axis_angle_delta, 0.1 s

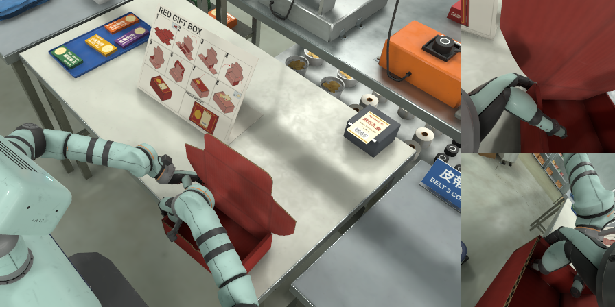R 370 108 835, 1 0 -100, -4 100 0, 5, tips 12 27 104, 18 43 105, 3 44 104. L 474 92 849, -6 -93 -36, -88 -11 45, 81, tips 20 15 102, 18 -89 104, 3 -90 105. Base. Camera 87 -444 1870, 42 46 -78, 73 -68 -1

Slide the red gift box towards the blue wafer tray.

right position: 0.0 0.0 0.1; rotation: -0.66 0.75 0.07 0.2; gripper: 0.0; thumb: 0.3 1.5 -0.6; index: -0.2 -0.9 -0.4; middle: 0.1 -0.7 -0.4
left position: 0.0 0.1 -1.0; rotation: -0.43 -0.84 -0.34 1.5; gripper: 7.7; thumb: -2.2 -2.0 0.2; index: 0.0 0.0 0.0; middle: 0.0 0.0 0.0
base: 0.0 0.0 0.0
